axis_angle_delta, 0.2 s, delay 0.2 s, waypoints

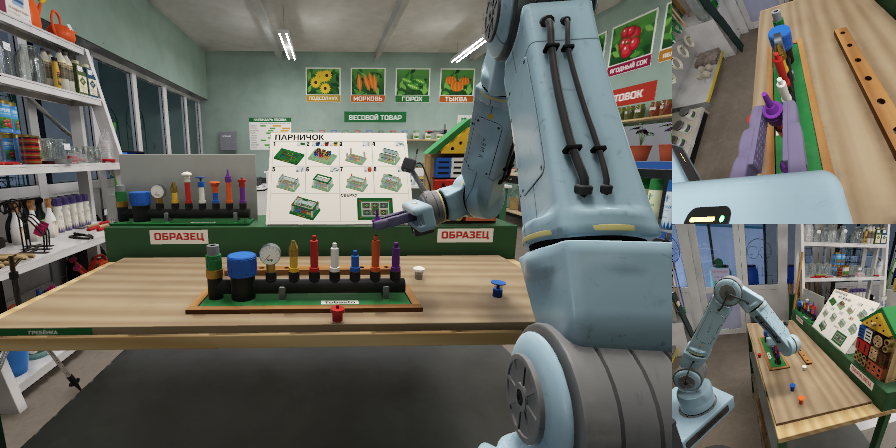R 440 -219 167, 68 68 -27, 70 -71 -2, 16. Base. Camera 42 324 288, 67 -72 -18, -73 -69 0

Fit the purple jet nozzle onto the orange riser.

position: 0.1 0.3 -0.6; rotation: 0.54 -0.83 0.15 1.7; gripper: 0.8
base: 0.0 0.0 0.0
